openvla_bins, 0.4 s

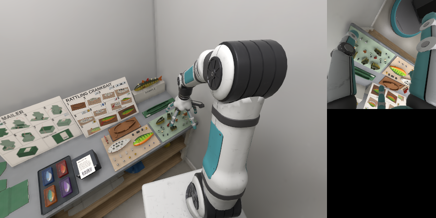R 106 34 839, 0 66 76, -97 19 -16, 158, tips 0 -90 147, 112 -36 129, 53 73 147, -53 73 147, -112 -36 129. Base. Camera 886, 0 -65 -76

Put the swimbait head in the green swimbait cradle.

128 128 128 128 128 128 255 128 128 128 128 128 128 128 128 128 128 128 128 128 128 128 168 112 144
